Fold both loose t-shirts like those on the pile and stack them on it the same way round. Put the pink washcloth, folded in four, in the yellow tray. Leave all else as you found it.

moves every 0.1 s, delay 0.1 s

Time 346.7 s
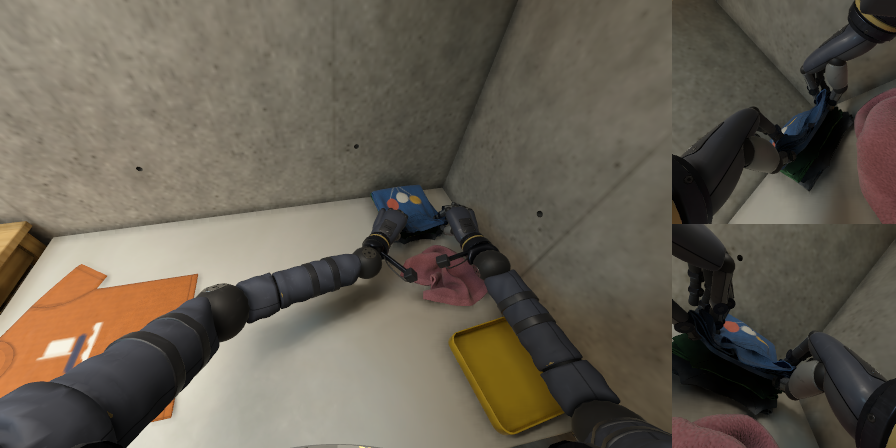C548 R576643383491572569490430571002t516533625i522551626m506550626r487547621l472588610e598619254 L545643377529573562456568441003t517465625i521446627m509448626r487453621l472451609e449607298 E500549

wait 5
R500499500t504537482i496478490m499489494r500502501 L500499500t503461481i498522490r500499501l500499500
R500497500t502523490i498494497m499500497r499508501l500497501 L500497500t501477490i499510495m496503496r500491501l497492501
R500496500499500500500t500501498i499511500m499510498r499518501l501490501 L500496500t499500498i500492499m496489499r499480502l499484501
R500496500t500490499i499520499m500523501r500521501l502487499 L500496500499500501500t498513499i500484499m496482499r499479500l501478500
R501496501498500500500t499485500i499518498m500519500r499516500l502487499 L500496500t498516500i500484499m498483500r501487499l502484499
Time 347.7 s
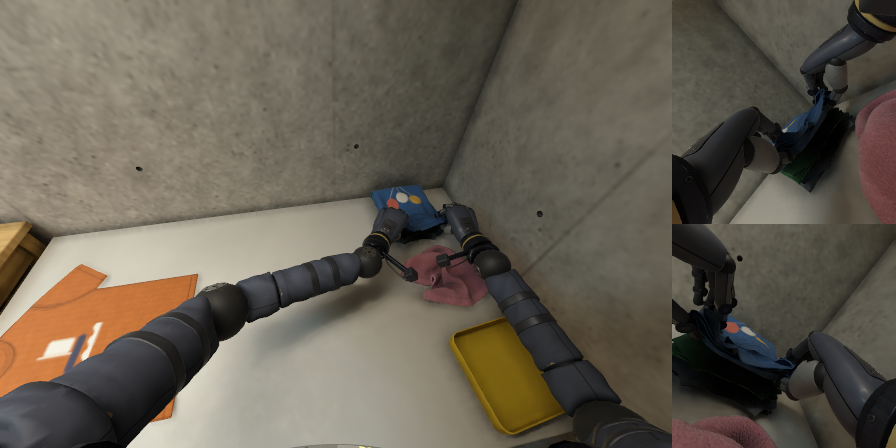C548 R576642383491572568490431572007t516535623i521557626m504557625r487558622l472581611e598619254 L545642377529573562456568441008t517464624i521441626m505442625r487439623l470440610e449607299 E500549

R501497501t499486501i500514499r500508500l500496499 L500497500499500501500t498515500i500487499r501493499l501492499
R500497500499499499500t500495500i500504500m500502499r501504499 L499498500499500501500t500505500i500496500m500496500l501496499
R499498499498499499500 L500498500498500501500
R499497500498500500500t500501500 L500498500t500498500m500501500r500499500
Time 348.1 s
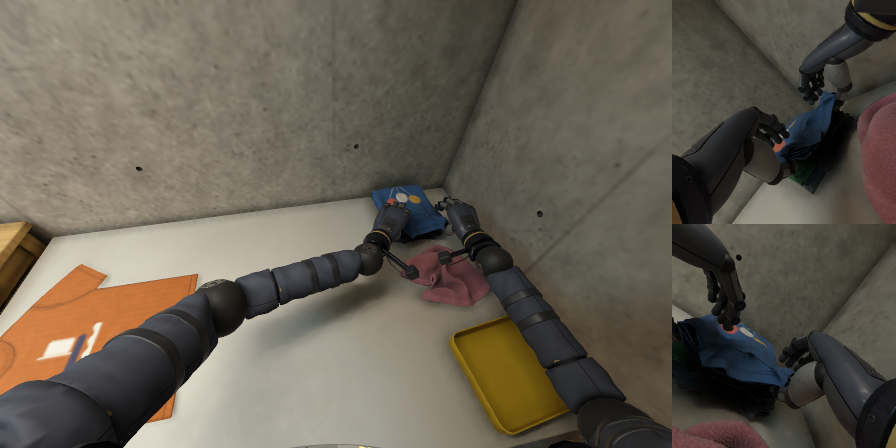C548 R577641383491574567489433573037t515521624i521573625m504572625r487571622l473574610e600617255 L545641377528575561455566440037t515480624i521427625m504428625r487429622l472427609e448606300 E500549

Ri500499500r500501500 L500498500499500501500i500501500
R501499497498501500500 L499498497499500501500
R502499492498501499500 L499498494498500501500
R503499487498501499500t500501500 L498500488498500501500
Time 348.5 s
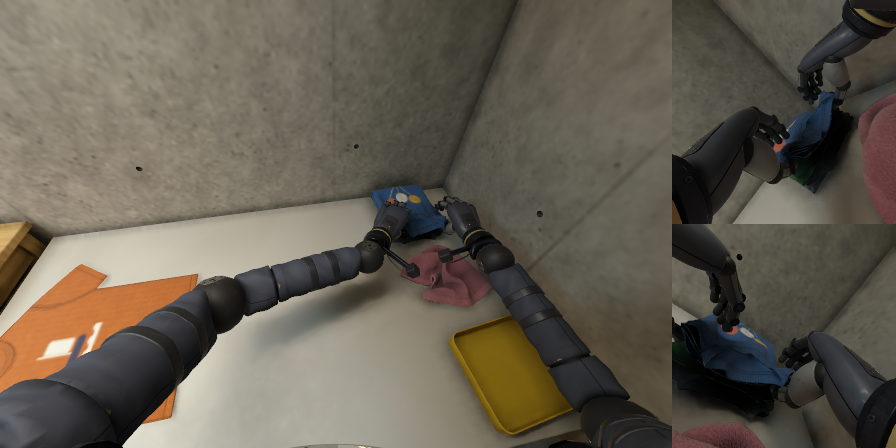C548 R577640382491576564490435575035t515522624i521572625m504571625r488572621l472574610e600617254 L545640376527576559454564439034t515478624i521428626m504429626r487428622l473426609e447605300 E500549

R503499482497502500500 L497499484499500501500
R504499480497503500500 L496500481498500501500
R504499480497503500500 L494500481498500502500e488501499
R503499483497502499500 L494500481498500502500e488500500
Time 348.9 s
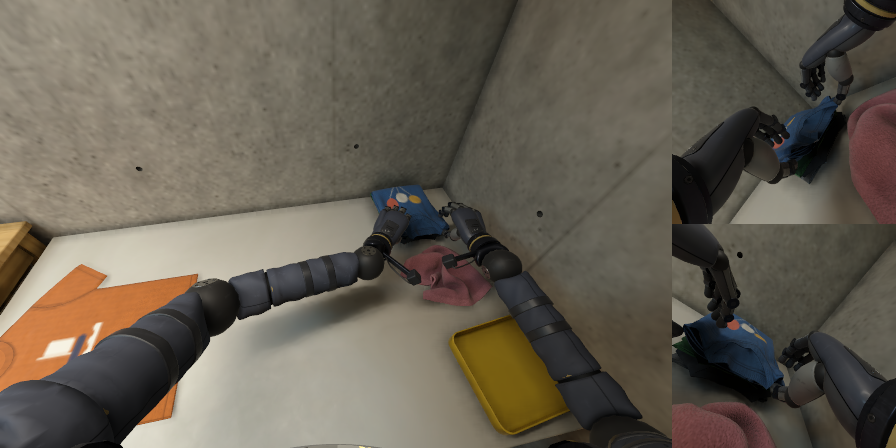C548 R578640374494578562492438578034t515522624i521572625m504571625r488572621l472574610e600619247 L543640369525578557453561437034t515478624i521428626m504429626r487428622l473426609e443606300 E500549

R502499487496501499500 L493499483497500502500
R500497491495500499500 L491496485496501502500
R497493493495500499500 L488492488496501503500
R492487493494500498500 L485487489495502503500
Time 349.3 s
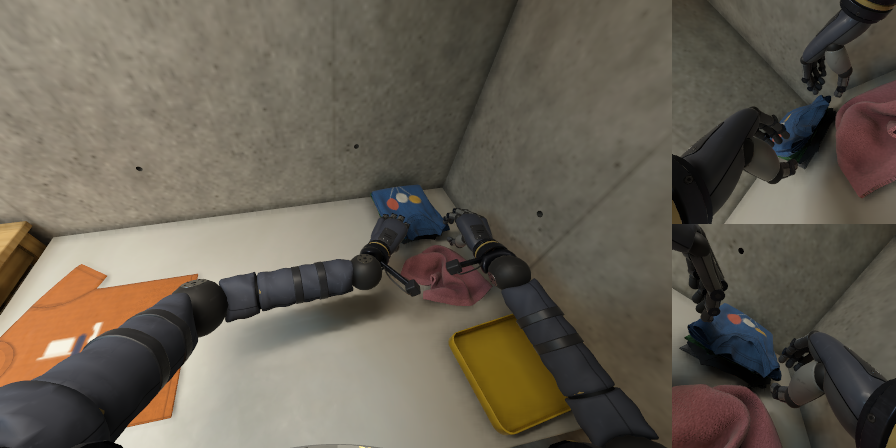C548 R579639369496582557493443582034t515522624i521572625m504571625r488572621l472574610e602618244 L539639362523581553450557435034t515478624i521428626m504429626r487428622l473426609e437605300 E500549

R488482493493500497500 L482482489494502503500
R485477494492500497500 L479477489492502504500
R482474494491500496500 L478474489491503504500e474474514
R480471495491499495500 L476471490491504504500e473469515
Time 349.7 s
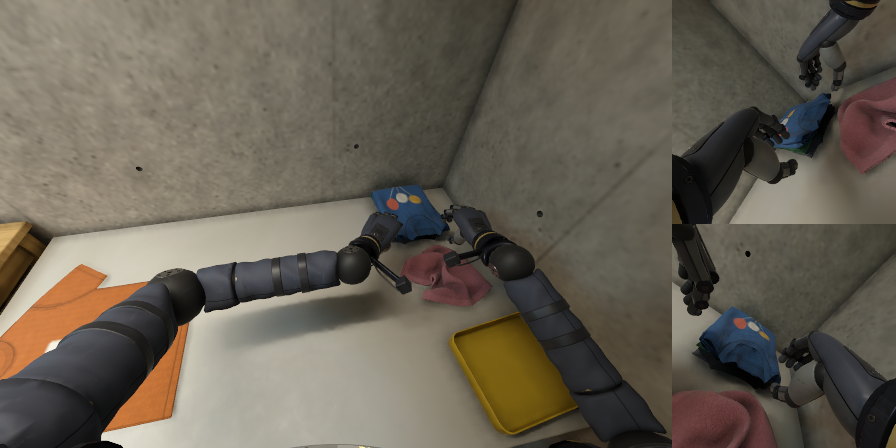C548 R574631365499588548491453588034t515522624i521572625m504571625r488572621l472574610e604616249 L531631357520587544445548431034t515478624i521428626m504429626r487428622l473426609e426598305 E500549

R480472496491499495500 L476472491491504505500
R488482498494499497500 L485482494494502503500
R496494499 L495493498
hold
